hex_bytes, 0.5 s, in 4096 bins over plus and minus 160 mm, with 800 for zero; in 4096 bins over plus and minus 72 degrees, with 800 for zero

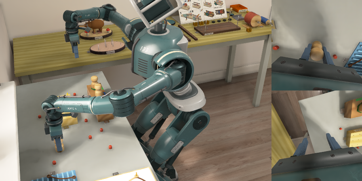R -353 795 1681, 1 100 -1, 33 -1 -94, 64. L -349 943 1089, 0 100 0, 26 0 -97, 35. Base. Camera 970, -1 53 85, 100 2 0

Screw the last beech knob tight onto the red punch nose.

8008008008008008006BF8417C03DD8007FF7D5C47800800800
